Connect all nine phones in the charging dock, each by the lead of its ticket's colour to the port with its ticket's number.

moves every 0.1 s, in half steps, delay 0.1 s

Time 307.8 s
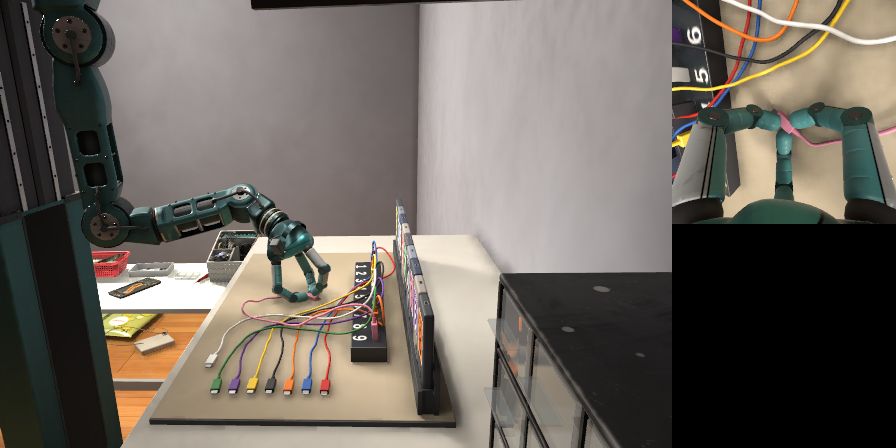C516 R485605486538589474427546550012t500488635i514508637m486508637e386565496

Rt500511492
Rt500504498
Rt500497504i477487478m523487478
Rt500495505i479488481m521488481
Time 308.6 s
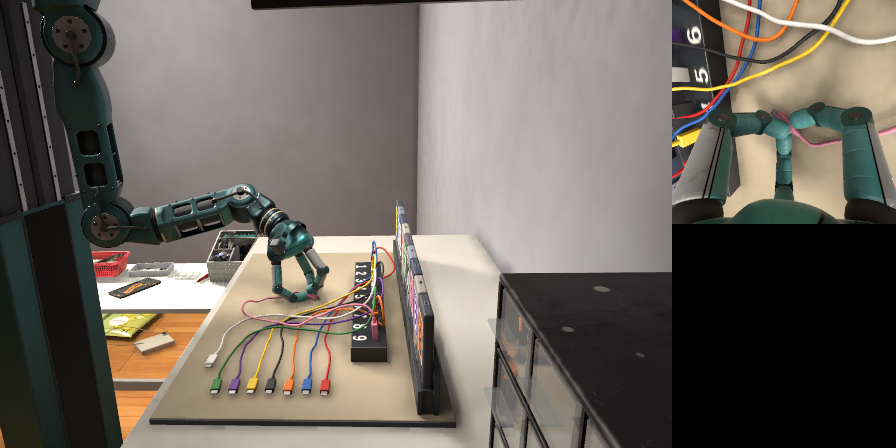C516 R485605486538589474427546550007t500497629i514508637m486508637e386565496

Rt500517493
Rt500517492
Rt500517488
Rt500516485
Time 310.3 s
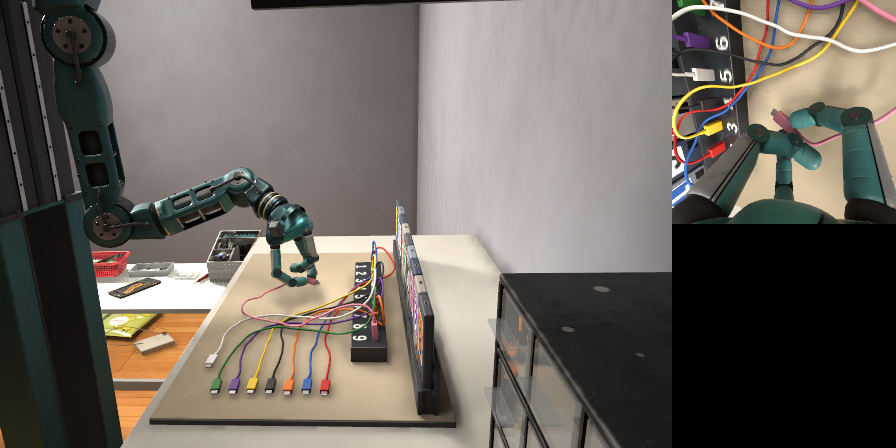C516 R485596486538589474427546550024t500529606i514508637m486508637e387565497

hold
R503462495500514500500
R504428491500528498500
R507416486499536488500
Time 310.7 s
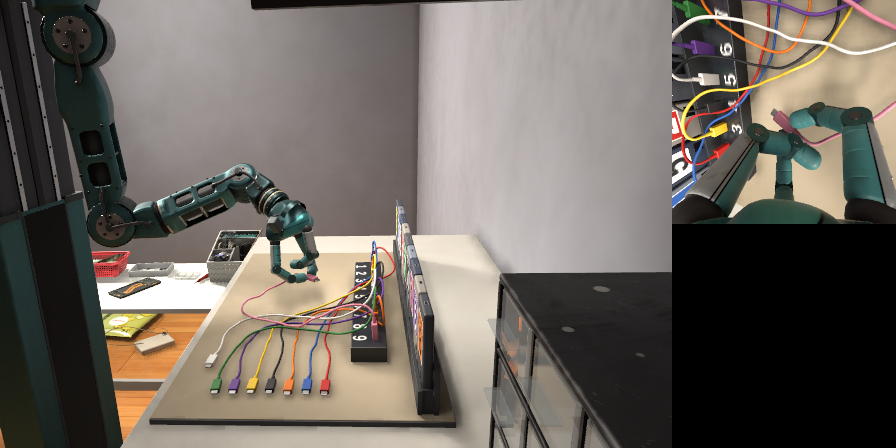C516 R486592485536589472430546555024t500529606i514508637m486508637e389565497

R506430482499538476500
R506440478501538467500
R505448476502538463500
R507454476504536462500
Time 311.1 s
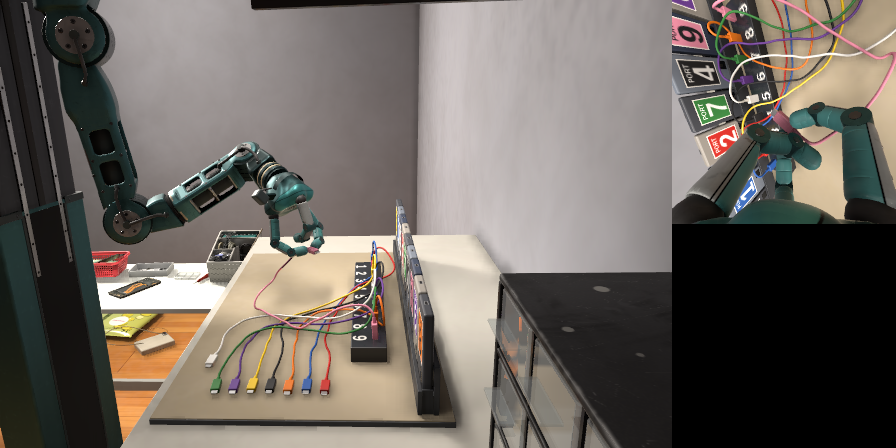C516 R487578481543582462456556570024t500529606i514508637m486508637e395564499

R509460477504534462500
R509464477506530460500
R509468477508528459500
R509470476509528457500
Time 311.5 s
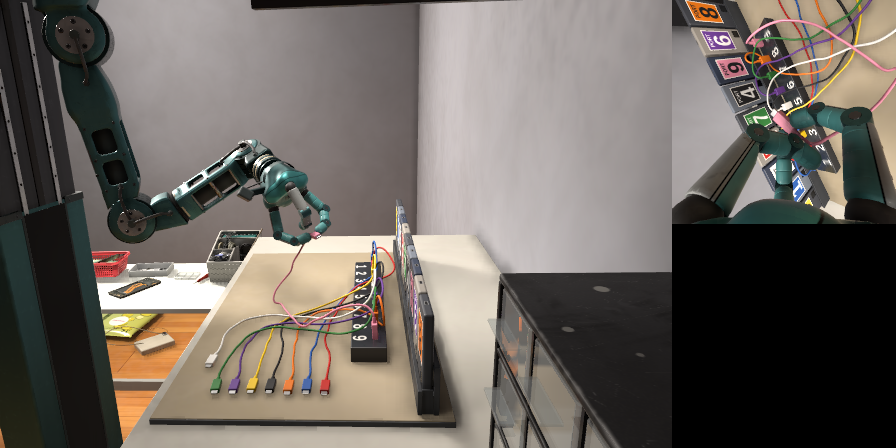C516 R489569476555570454489561579024t500529606i514508637m486508637e397564500

R511470475511526457500
R511472475513522456500
R511474475513520454500
R513476475513520454500
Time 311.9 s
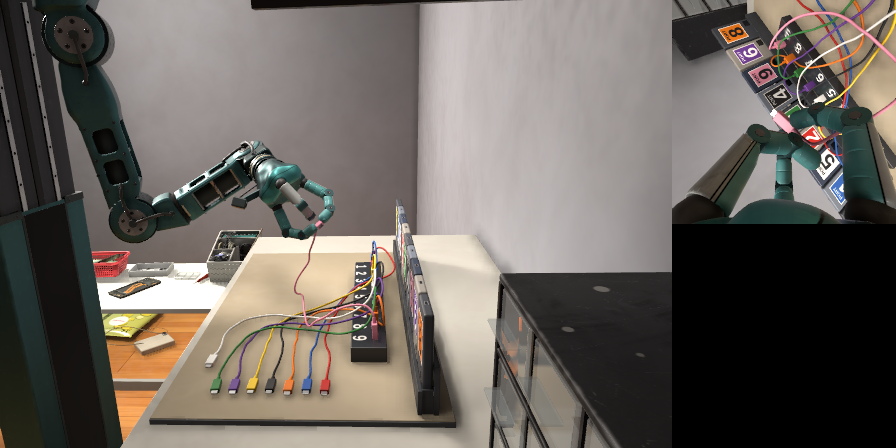C516 R491563472564557449518554582024t500529606i514508637m486508637e398564500

R513478475515518454500
R515478474519516455500
R515482474521514455500
R515482474521512455500
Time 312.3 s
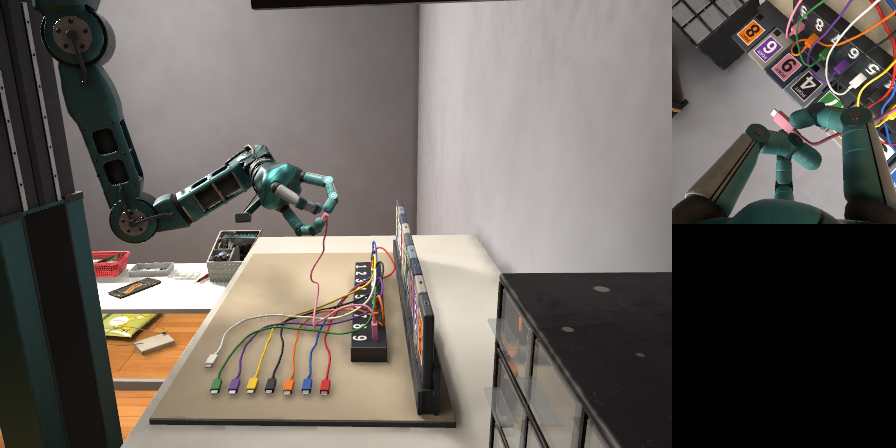C516 R494558466574538445546532583024t500529606i514508637m486508637e399564499

R514484472521510455500
R519484473521506455500
R520484471523504454500
R522484471523502454500
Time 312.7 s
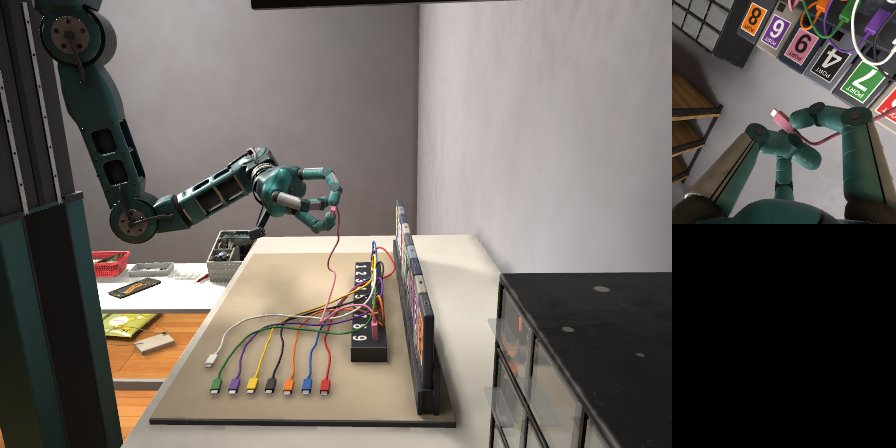C516 R498554460581520444556503583024t500529606i514508637m486508637e400564498

R522486471525500456500
R524488470528498457500
R524488470532494460500
R528490467536492468500
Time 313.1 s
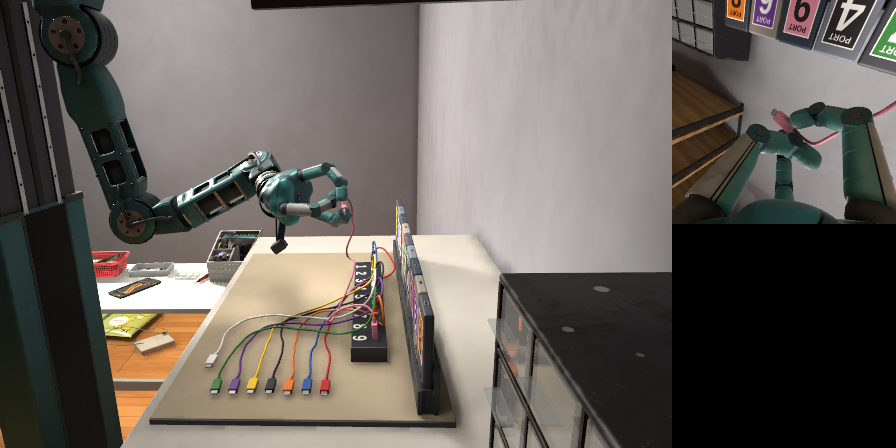C516 R503551454584504447552471580024t500529606i514508637m486508637e400564497

R530490467540488477500
R532492467544486486500
R530494469548484496500
R531496471550484504500
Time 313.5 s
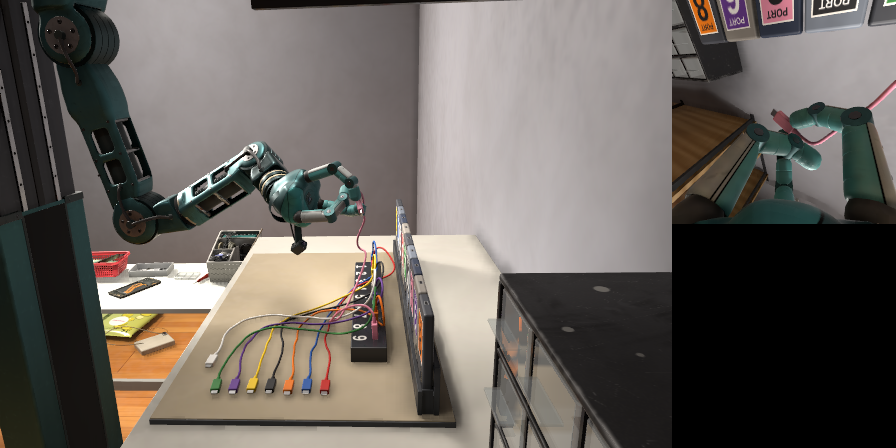C516 R509549447589505455539441571024t500529606i514508637m486508637e404563494

R529498473549484508500
R530502477549486510500
R528504480550486512500
R527506482550486514500
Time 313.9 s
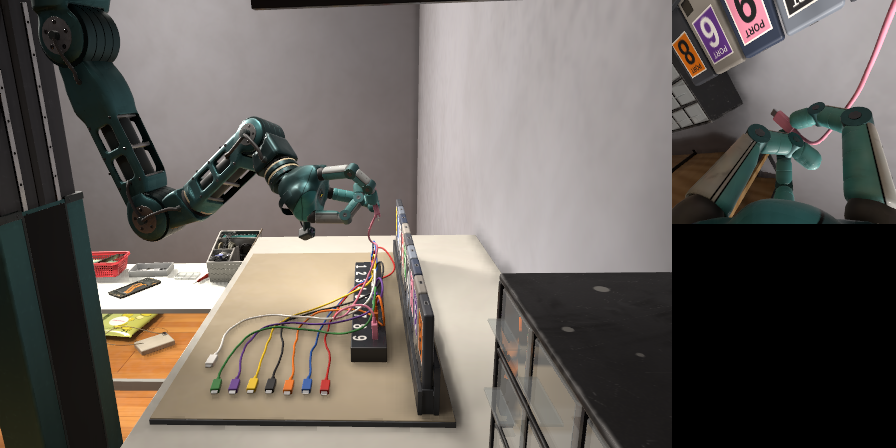C516 R514549443592520467536423553024t500529606i514508637m486508637e414560488

R527508482548488514500
R527512484548490514500
R528516486549492516500
R530526487549492516500
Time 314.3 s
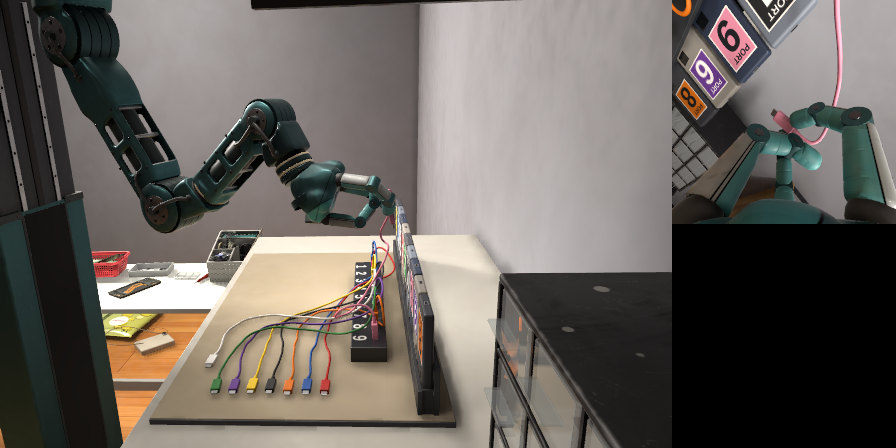C516 R520552439592538487540412524024t500529606i514508637m486508637e425553477

R534536488544494513500
R535548490528498508500
R532554495
R518542500
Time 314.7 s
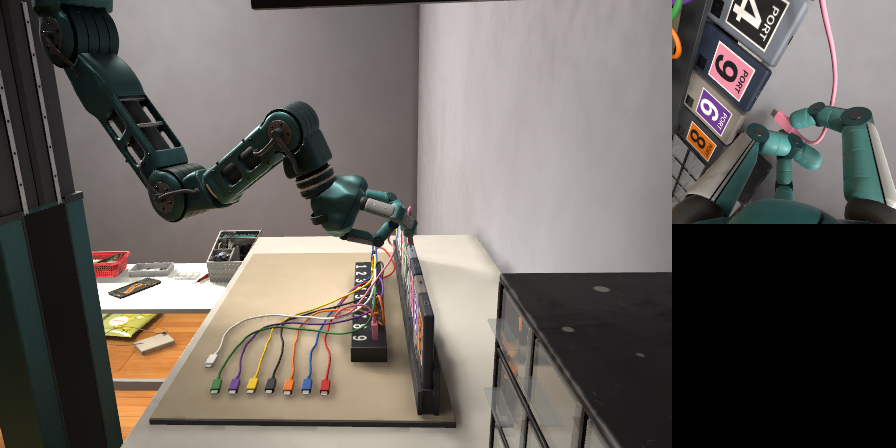C516 R527560437589546500546411502024t500529606i514508637m486508637e432546468

R506522501
hold
hold
hold
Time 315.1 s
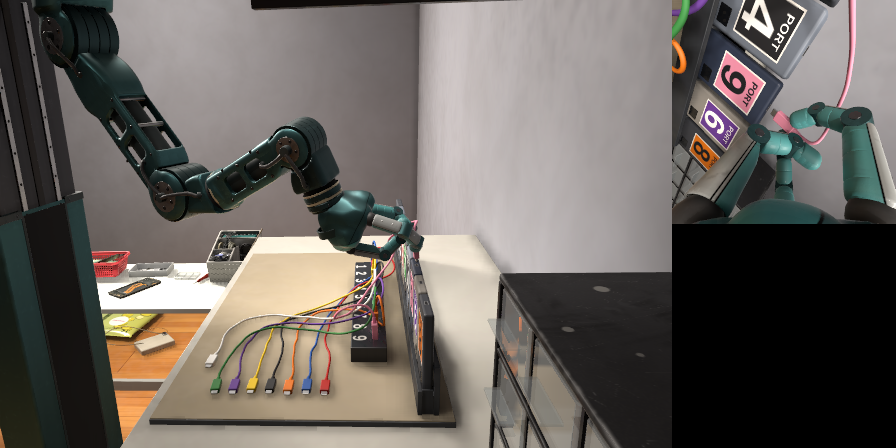C516 R529565437589546500546411503024t500529606i514508637m486508637e433546469

hold
R500504502
R500506502
R500506502
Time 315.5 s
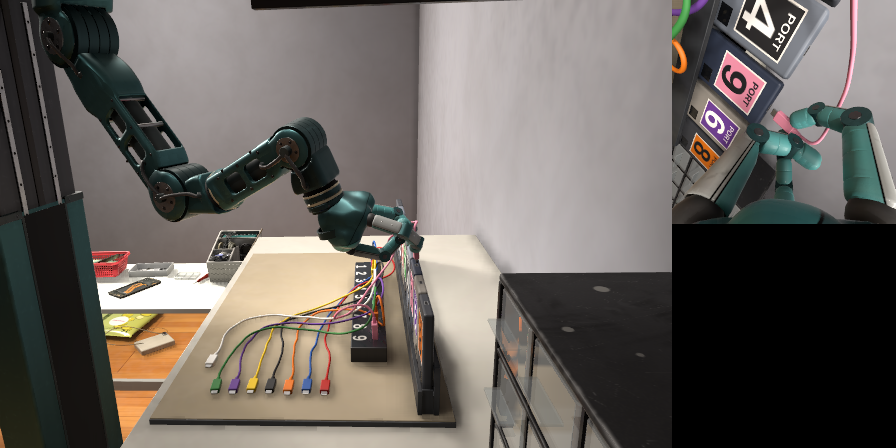C516 R529565437589546500546411503024t500529606i514508637m486508637e433546469

R500504500
R500504500
R500504500
hold
